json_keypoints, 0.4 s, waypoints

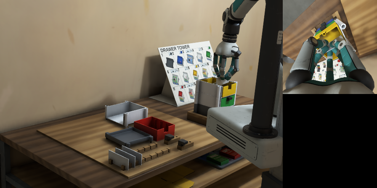R 631 -139 1011, 2 5 -100, 89 46 4, 13, tips 0 -21 146, 13 -5 147, 7 10 148, -7 9 148, -9 -6 146. Base. Camera -932 890 1447, 89 -37 -28, -37 -93 5
{"arm": {"points": [628.7, -144.9, 1130.8, 616.6, -146.7, 1010.3, 646.2, -131.4, 1011.7], "thumb": [0.0, -20.7, 146.5], "index": [12.5, -4.5, 147.2], "middle": [6.8, 9.7, 148.2], "ring": [-6.6, 9.3, 148.3], "little": [-9.1, -5.5, 145.8]}, "base": [0.0, 0.0, 0.000]}

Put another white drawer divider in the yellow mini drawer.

{"arm": {"points": [630.2, -143.9, 1148.3, 618.5, -147.1, 1028.5, 636.7, -137.5, 1028.2], "thumb": [0.0, -21.2, 146.9], "index": [8.9, 2.4, 144.7], "middle": [2.6, 3.3, 145.0], "ring": [-3.7, 4.6, 145.6], "little": [-4.0, 3.5, 141.9]}, "base": [-0.1, -0.2, 0.000]}
